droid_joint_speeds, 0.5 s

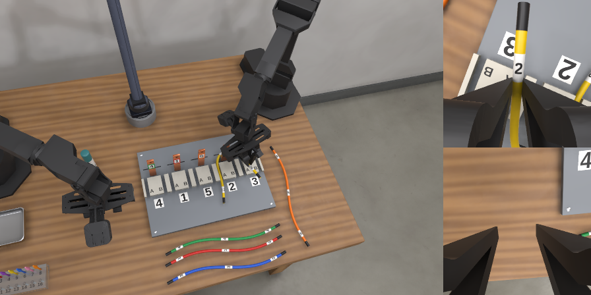R joints 45 16 78 0 85 53, 372 -158 171, 1 0 -100, 14 99 0, 30. L joints 48 0 119 -16 57 -110, 323 251 88, 23 9 -97, 24 -97 -3, 7. Camera 706 -56 999, -43 24 -87, 36 93 8

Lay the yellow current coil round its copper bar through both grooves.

[0.00, 0.00, 0.00, 0.00, 0.00, 0.00, 0.55, -0.24, 0.42, -0.32, 0.54, 0.03, -1.07, 1.00]
